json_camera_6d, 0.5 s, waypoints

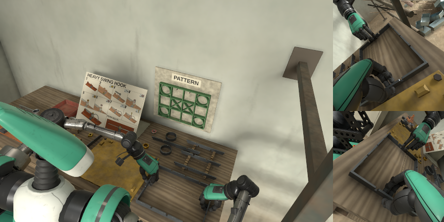R 174 401 903, -6 81 58, -91 -29 31, 7, tips 15 36 124, 23 59 125, 6 57 126, -10 40 66, -21 39 60. L -82 318 986, -7 82 57, -91 -29 31, 4, tips 15 -37 125, 24 -58 125, 6 -55 126, -10 -40 66, -22 -39 60. Base. Camera 851, 6 -82 -57
{"right": {"position": [0.174, 0.401, 0.903], "rotation": [-0.415, 0.507, -0.755, -0.908, -0.288, 0.305], "gripper": 0.007, "thumb": [0.015, 0.036, 0.124], "index": [0.023, 0.059, 0.125], "middle": [0.006, 0.057, 0.126], "ring": [-0.010, 0.040, 0.066], "little": [-0.021, 0.039, 0.060]}, "left": {"position": [-0.082, 0.318, 0.986], "rotation": [-0.417, 0.499, -0.759, -0.906, -0.290, 0.308], "gripper": 0.004, "thumb": [0.015, -0.037, 0.125], "index": [0.024, -0.058, 0.125], "middle": [0.006, -0.055, 0.126], "ring": [-0.010, -0.040, 0.066], "little": [-0.022, -0.039, 0.060]}, "base": [0.000, 0.000, 0.000]}

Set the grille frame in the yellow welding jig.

{"right": {"position": [0.174, 0.402, 0.903], "rotation": [-0.415, 0.507, -0.755, -0.908, -0.288, 0.306], "gripper": 0.001, "thumb": [0.015, 0.042, 0.124], "index": [0.024, 0.057, 0.125], "middle": [0.006, 0.058, 0.125], "ring": [-0.010, 0.040, 0.066], "little": [-0.021, 0.039, 0.060]}, "left": {"position": [-0.082, 0.318, 0.986], "rotation": [-0.417, 0.499, -0.759, -0.906, -0.290, 0.307], "gripper": 0.000, "thumb": [0.016, -0.046, 0.121], "index": [0.023, -0.051, 0.123], "middle": [0.006, -0.050, 0.123], "ring": [-0.010, -0.041, 0.065], "little": [-0.021, -0.039, 0.059]}, "base": [0.000, 0.000, 0.000]}
